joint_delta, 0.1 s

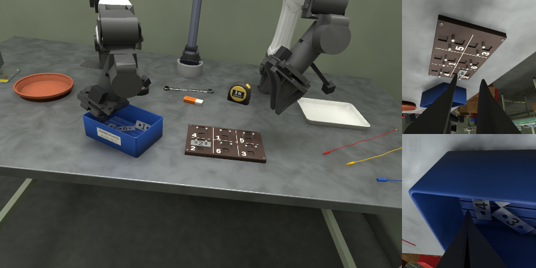R joints 27 47 60 77 114 42, 452 -150 832, 14 -40 -91, 27 90 -35, 0. L joints -3 4 103 58 60 -77, 405 271 915, 25 -49 -84, 96 26 13, 28. Camera 1008 119 1228, -82 -3 -58, -12 99 11

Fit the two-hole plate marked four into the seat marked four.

R499497502498499500500
